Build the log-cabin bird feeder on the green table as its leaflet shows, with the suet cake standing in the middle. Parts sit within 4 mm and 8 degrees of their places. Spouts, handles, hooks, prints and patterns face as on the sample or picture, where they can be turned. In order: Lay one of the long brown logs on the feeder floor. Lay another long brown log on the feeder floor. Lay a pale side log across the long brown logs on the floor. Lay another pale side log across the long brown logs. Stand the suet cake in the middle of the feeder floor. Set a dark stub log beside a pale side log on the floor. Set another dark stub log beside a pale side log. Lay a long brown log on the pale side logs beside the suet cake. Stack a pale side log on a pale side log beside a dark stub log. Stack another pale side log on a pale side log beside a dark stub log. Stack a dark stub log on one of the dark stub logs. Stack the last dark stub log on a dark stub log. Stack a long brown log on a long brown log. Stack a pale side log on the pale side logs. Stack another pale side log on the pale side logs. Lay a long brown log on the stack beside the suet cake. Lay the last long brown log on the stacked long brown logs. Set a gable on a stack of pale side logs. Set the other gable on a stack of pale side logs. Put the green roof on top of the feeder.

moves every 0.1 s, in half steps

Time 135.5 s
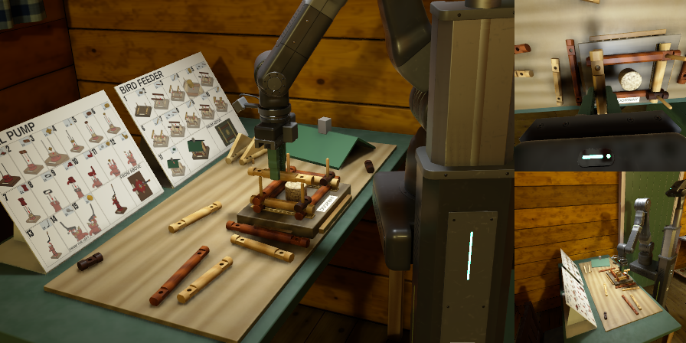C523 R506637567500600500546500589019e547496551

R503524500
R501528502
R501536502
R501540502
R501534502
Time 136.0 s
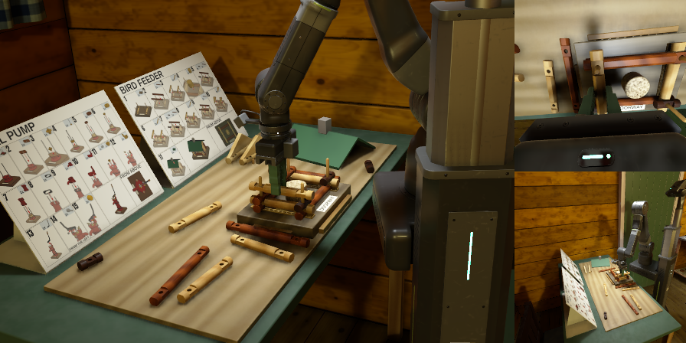C523 R506646567500600500546500589019e538501551

R503522500
R503512500
R501508502
hold
hold
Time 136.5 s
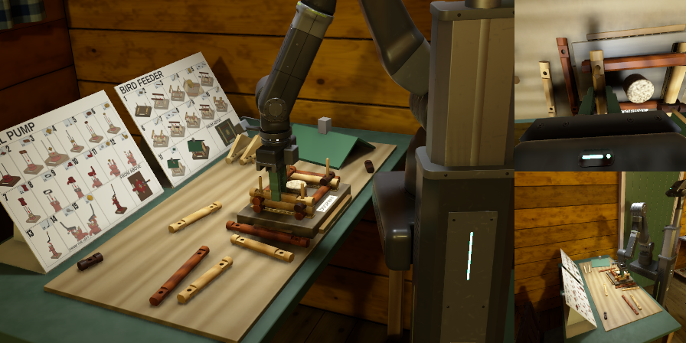C523 R506649567500600500546500589019e534504551

hold
R503500500501502502521
hold
R501500502
hold
hold
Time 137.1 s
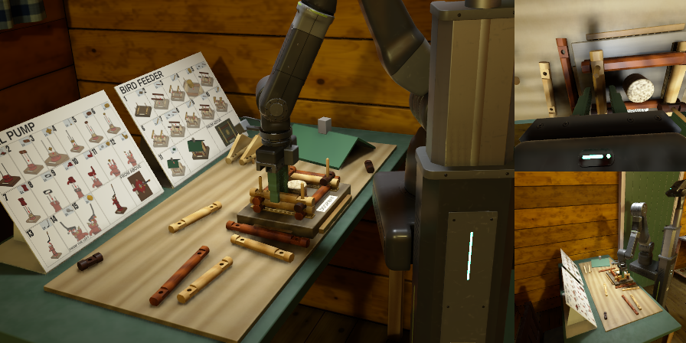C523 R505649567500600500546500589040e534504551

hold
R503496500
R503484500
R500470497
R495452484500502500500
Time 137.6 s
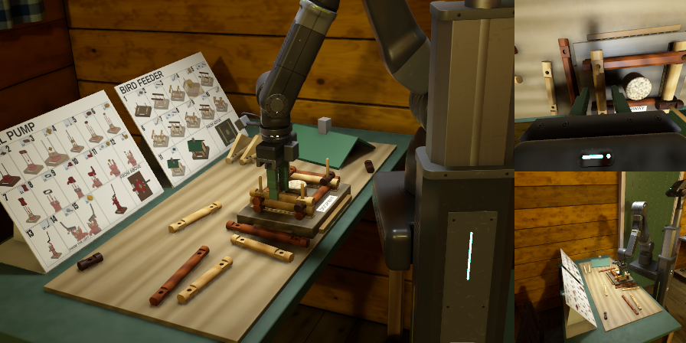C523 R506646566500600500546500589040e537501551

R487442464500508500500
R476462437500512500500
R470492417500512500500
R465520411499514498500
R470538417497514500500
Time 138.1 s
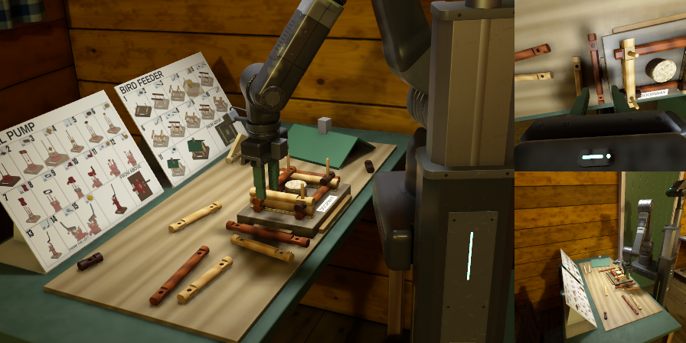C523 R498640548500600501555499583040e542500541

R475548433498512501500
R481548451498510501500
R489540470
R496528485498502501500
R501516494
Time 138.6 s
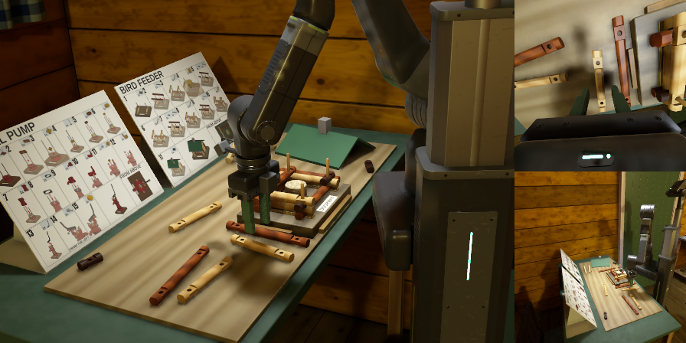C523 R493651536500600500561500579040e531508532

R502508499
R501504502
hold
hold
R502510503
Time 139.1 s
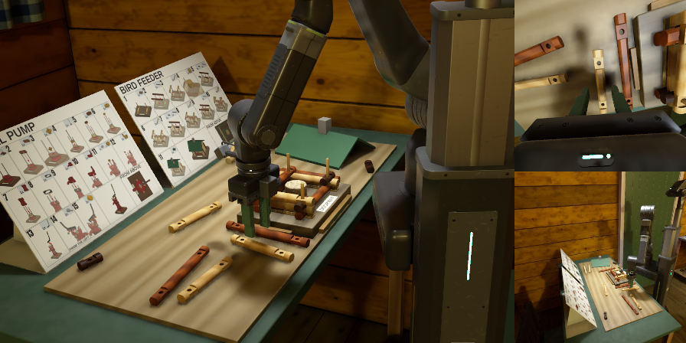C523 R493653536500600500561500579040e530508531

R502522503
R504532502
R504536502
R501530502
R501522502
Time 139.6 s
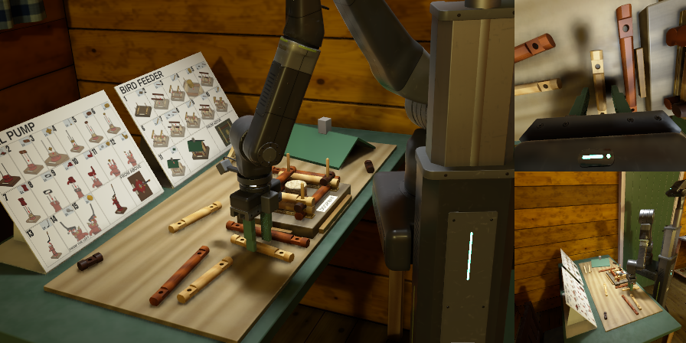C523 R494661536500600500561500579040e523514529

R501514502
R503508500
hold
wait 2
R501498502500500500476
hold
